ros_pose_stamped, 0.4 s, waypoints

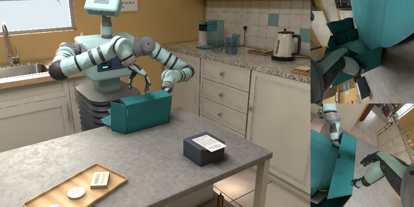R 510 -59 219, -11 -14 -98, 56 81 -18, 56, tips 13 6 105, 18 73 105, 3 76 106. L 479 118 62, 73 0 -69, 0 100 0, 4, tips 13 -38 103, 18 -54 105, 4 -56 102. Base. Camera 1636 -644 605, -81 48 -34, 52 85 -3
right_pose: {position: {x: 0.5102, y: -0.0586, z: 0.2191}, orientation: {x: -0.296, y: -0.951, z: 0.086, w: 0.033}}
right_gripper: {position: 0.0558}
right_thumb: {thumb_x: 0.0128, thumb_y: 0.0063, thumb_z: 0.1045}
right_index: {index_x: 0.0179, index_y: 0.0731, index_z: 0.1053}
right_middle: {middle_x: 0.0029, middle_y: 0.0763, middle_z: 0.1062}
left_pose: {position: {x: 0.4793, y: 0.1179, z: 0.0616}, orientation: {x: -0.002, y: 0.918, z: 0.000, w: 0.395}}
left_gripper: {position: 0.0041}
left_thumb: {thumb_x: 0.0132, thumb_y: -0.0384, thumb_z: 0.1027}
left_index: {index_x: 0.0184, index_y: -0.0542, index_z: 0.1047}
left_middle: {middle_x: 0.0039, middle_y: -0.0560, middle_z: 0.1023}
base: {forward: 0.0000, left: 0.0000, turn_left: 0.000}

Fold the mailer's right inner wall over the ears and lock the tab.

right_pose: {position: {x: 0.5734, y: -0.0268, z: 0.2080}, orientation: {x: -0.366, y: -0.928, z: 0.047, w: 0.057}}
right_gripper: {position: 0.0533}
right_thumb: {thumb_x: 0.0128, thumb_y: 0.0064, thumb_z: 0.1045}
right_index: {index_x: 0.0180, index_y: 0.0725, index_z: 0.1053}
right_middle: {middle_x: 0.0033, middle_y: 0.0728, middle_z: 0.1054}
left_pose: {position: {x: 0.4770, y: 0.1169, z: 0.0651}, orientation: {x: -0.001, y: 0.982, z: 0.002, w: 0.190}}
left_gripper: {position: 0.0000}
left_thumb: {thumb_x: 0.0193, thumb_y: -0.0695, thumb_z: 0.0837}
left_index: {index_x: 0.0165, index_y: -0.0321, index_z: 0.0956}
left_middle: {middle_x: 0.0041, middle_y: -0.0498, middle_z: 0.1004}
